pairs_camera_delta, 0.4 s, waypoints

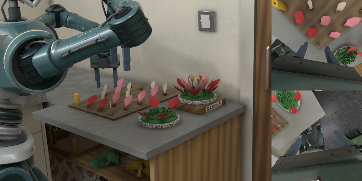R -50 -88 1453, 6 96 28, 36 25 -90, 110. L -115 -25 1820, 6 95 30, 99 -1 -16, 58. Base. Camera 1472, -6 -96 -28

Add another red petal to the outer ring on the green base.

R: position x=+0 y=+0 z=+0 rotation rx=-0.1 ry=+0.0 rz=+0.0 | L: position x=-22 y=+25 z=+35 rotation rx=+1.0 ry=+32.6 rz=+10.4 | base forward=+0 left=+0 turn_left=+0.0
